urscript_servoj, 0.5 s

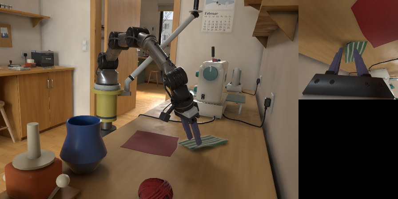R joints -7 56 21 42 30 68 -105, 575 180 47, -12 46 -88, -99 -15 5, 35. Camera 1186 -254 341, -90 38 -22, 38 92 6
servoj([-0.1184, 0.9813, 0.3653, 0.7380, 0.5275, 1.1833, -1.8297])
rq_move(144)

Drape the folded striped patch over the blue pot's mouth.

servoj([-0.1018, 0.9424, 0.3983, 0.7677, 0.5693, 1.1546, -1.9253])
